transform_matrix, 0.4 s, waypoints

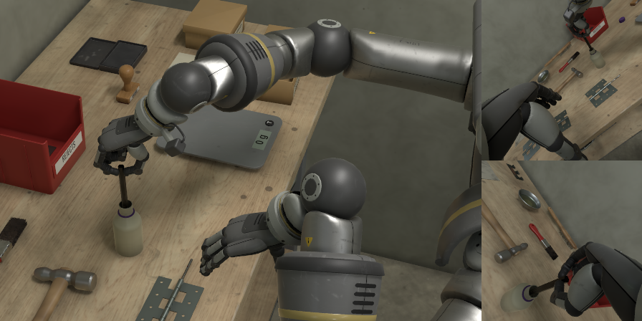R 725 83 166, 7 -6 -100, 96 28 5, 0, tips 15 30 91, 16 46 92, 5 38 53, -8 36 47, -19 35 43. L 462 259 228, 0 0 -100, -100 0 0, 81, tips 13 10 103, 18 -89 104, 3 -90 105, -11 -90 102, -24 -88 86. Camera 281 934 1007, 21 -73 -65, -95 -30 3
right matrix: -0.275 0.959 0.071 0.725 0.958 0.279 -0.064 0.083 -0.081 0.050 -0.995 0.166; gripper: 0.000; thumb: 0.015 0.030 0.091; index: 0.016 0.046 0.092; middle: 0.005 0.038 0.053; ring: -0.008 0.036 0.047; little: -0.019 0.035 0.043
left matrix: 0.000 -1.000 -0.001 0.462 -1.000 0.000 0.000 0.259 0.000 0.001 -1.000 0.228; gripper: 0.081; thumb: 0.013 0.010 0.103; index: 0.018 -0.089 0.104; middle: 0.003 -0.090 0.105; ring: -0.011 -0.090 0.102; little: -0.024 -0.088 0.086

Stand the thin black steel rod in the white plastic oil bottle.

right matrix: -0.275 0.959 0.072 0.725 0.958 0.279 -0.063 0.083 -0.080 0.052 -0.995 0.148; thumb: 0.016 0.042 0.084; index: 0.018 0.033 0.083; ring: -0.008 0.035 0.048; little: -0.018 0.035 0.043
left matrix: 0.000 -1.000 0.000 0.461 -1.000 0.000 0.000 0.259 0.000 0.000 -1.000 0.228
